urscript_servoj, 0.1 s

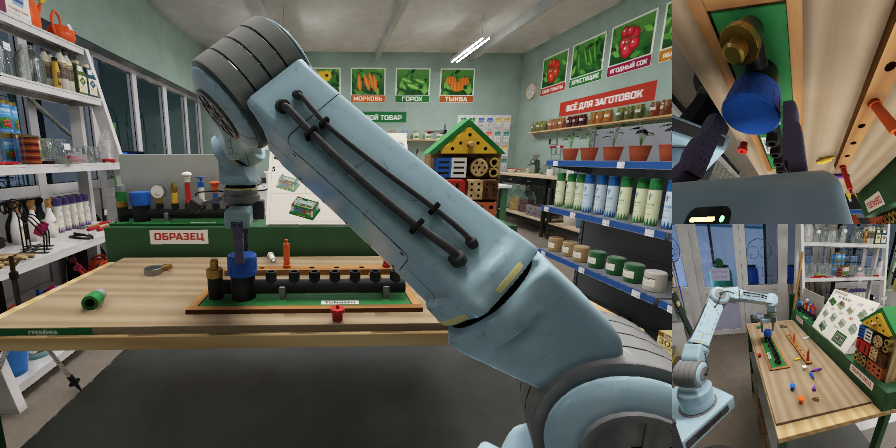R joints -25 48 -57 78 13 90 69, 642 -47 114, 0 0 -100, 78 -62 0, 62. Torso joints 449. Base. Camera 42 324 288, 67 -72 -18, -73 -69 0
servoj([-0.4423, 0.8323, -0.9971, 1.3580, 0.2348, 1.5683, 1.2127])
rq_move(34)
set_torso([0.449])
set_base([0.000, 0.000, 0.0000])

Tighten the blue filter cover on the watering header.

servoj([-0.3938, 0.7900, -0.8497, 1.3287, 0.1487, 1.5204, 0.8759])
set_base([0.000, 0.000, 0.0001])
